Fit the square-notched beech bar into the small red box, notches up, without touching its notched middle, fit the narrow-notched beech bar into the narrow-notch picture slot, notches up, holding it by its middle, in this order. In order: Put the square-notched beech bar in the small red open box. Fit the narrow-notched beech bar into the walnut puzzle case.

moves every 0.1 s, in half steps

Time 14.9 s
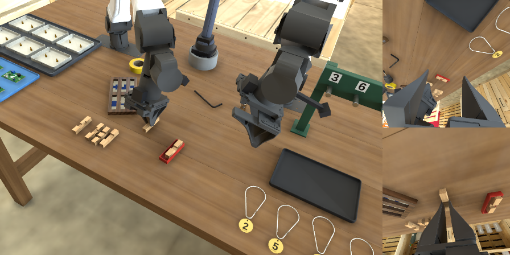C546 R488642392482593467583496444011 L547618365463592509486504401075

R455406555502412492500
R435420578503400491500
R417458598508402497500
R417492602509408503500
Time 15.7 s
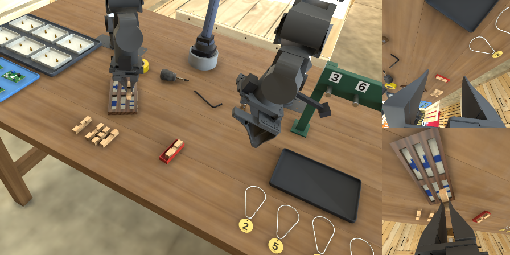C546 R471632412503595470600498502011 L547618365463592509486504401075

R479548502507486500500
R485552503
R489546502510496500500
hold
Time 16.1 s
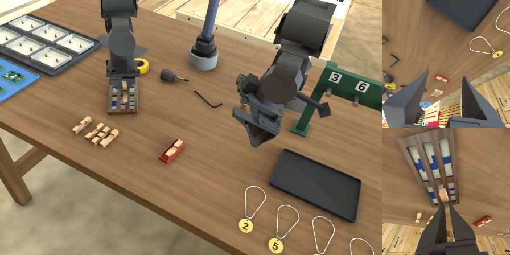C546 R468636413505596472600498509011 L547618365463592509486504401075

hold
hold
R497514502
R496518501503500498500
R493522497505502497500
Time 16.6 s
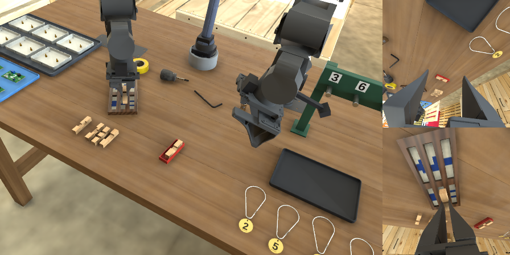C546 R468637413505596472600498510011 L547618365463592509486504401075

R492526496
R489530495
R489528495
R492524498503500498500
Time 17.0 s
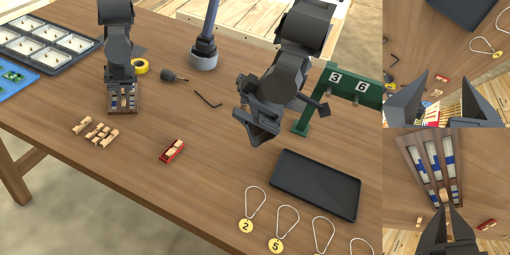C546 R467639412505596473600497508011 L547618365463592509486504401075

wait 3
R496518505
hold
hold
R495520503
R494522502503500498500
